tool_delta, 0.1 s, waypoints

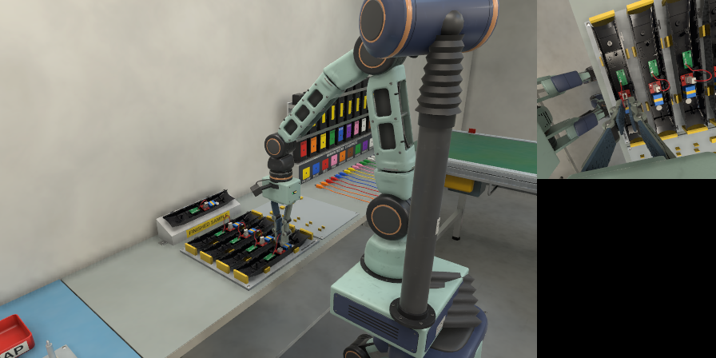R 19 582 1004, -1 100 -2, -74 0 68, 10. Base. Camera 1448, -1 37 93, 100 3 0

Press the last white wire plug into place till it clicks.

R505498499500499526490 B500500500
